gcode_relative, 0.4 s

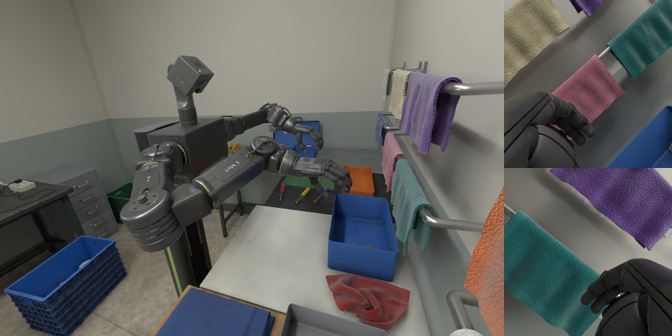R 593 -181 1168, 57 3 -82, 82 -7 56, 44, tips 13 11 105, 18 68 105, 3 68 105, -10 68 102, -24 70 92. L 482 156 1155, 39 -16 -91, -89 20 -41, 44, tips 12 -11 105, 18 -67 105, 4 -68 105, -11 -68 102, -23 -69 92. Base. Camera 618 -715 1447, -38 84 -38, 92 38 -9

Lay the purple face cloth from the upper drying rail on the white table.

T1 G91 G1 X0.2 Y-8.4 Z50.7 A1.1 B-3.3 C2.5 S44.2
T2 G91 G1 X27.9 Y-40.6 Z60.6 A-2.5 B-4.2 C2.1 S43.9
